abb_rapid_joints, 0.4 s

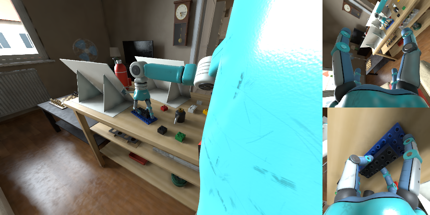R joints 24 46 -16 79 53 -93 114, 452 -448 31, -2 6 -100, -25 -97 -6, 25, tips 0 -18 122, 75 0 122, 0 21 122, -75 0 122. L joints 26 48 17 101 -60 92 -150, 421 310 407, 13 -96 -26, -96 -7 -26, 126, tips 0 73 123, 73 0 123, 0 -73 123, -73 0 123. Torso joints 481. Base. Head -60 30. Camera 122 -78 339, 44 -75 -50, -86 -51 0
T_ROB_R: MoveAbsJ [24.1,45.8,-16.0,78.8,53.2,-93.2,114.3], vmax, fine, tool0;
T_ROB_R: g_MoveTo 24.9;
T_ROB_R: Set_thumb [0.0,-17.6,122.3];
T_ROB_R: Set_index [75.5,0.0,122.0];
T_ROB_R: Set_middle [0.0,20.7,122.2];
T_ROB_R: Set_ring [-75.3,0.0,121.9];
T_ROB_L: MoveAbsJ [26.2,48.3,17.4,100.6,-59.7,91.8,-149.9], vmax, fine, tool0;
T_ROB_L: g_MoveTo 126.1;
T_ROB_L: Set_thumb [0.0,72.7,123.1];
T_ROB_L: Set_index [72.8,0.0,123.1];
T_ROB_L: Set_middle [0.0,-72.8,123.1];
T_ROB_L: Set_ring [-72.8,0.0,123.1];
Set_torso [481.0];
Set_base [0.0,0.0,0.0];
Set_head [-59.7,30.3];

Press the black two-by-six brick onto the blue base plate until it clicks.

T_ROB_R: MoveAbsJ [23.5,45.8,-17.0,80.7,50.4,-92.6,116.5], vmax, fine, tool0;
T_ROB_R: g_MoveTo 10.5;
T_ROB_R: Set_thumb [0.0,6.5,106.8];
T_ROB_R: Set_index [75.9,0.0,122.0];
T_ROB_R: Set_middle [0.0,-15.2,96.2];
T_ROB_R: Set_ring [-75.4,0.0,121.8];
Set_head [-59.6,30.2];
